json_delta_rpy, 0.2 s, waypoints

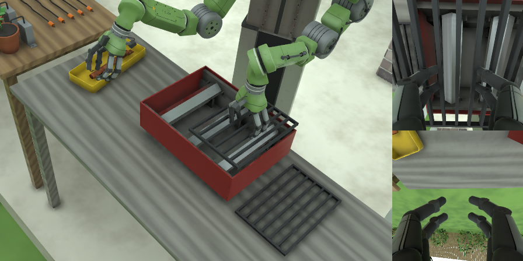R 451 -471 231, 41 -31 -86, 47 88 -9, 42, tips 19 -29 146, 18 29 146, -18 29 146, -18 -28 146. L 436 42 201, 4 -1 -100, -40 -92 -1, 67, tips 18 41 146, 18 -42 146, -18 -42 146, -18 41 146. Base. Camera 1490 209 1263, -66 -20 -73, -37 92 8

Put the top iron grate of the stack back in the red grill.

{"right": {"position": {"x": -0.4, "y": -0.2, "z": 0.0}, "grip": 0.34, "thumb": {"thumb_x": 0.0, "thumb_y": -0.2, "thumb_z": 0.0}, "index": {"index_x": 0.0, "index_y": 0.8, "index_z": -0.2}, "middle": {"middle_x": 0.0, "middle_y": 0.9, "middle_z": -0.3}, "ring": {"ring_x": 0.0, "ring_y": -0.8, "ring_z": -0.1}}, "left": {"position": {"x": -4.8, "y": -14.0, "z": -8.9}, "rotation": {"roll": -0.5, "pitch": 0.0, "yaw": 0.0}, "grip": 0.41, "thumb": {"thumb_x": 0.0, "thumb_y": -36.5, "thumb_z": -10.7}, "index": {"index_x": 0.0, "index_y": 51.6, "index_z": -19.9}, "middle": {"middle_x": 0.0, "middle_y": 51.6, "middle_z": -19.9}, "ring": {"ring_x": 0.0, "ring_y": -51.7, "ring_z": -20.0}}}
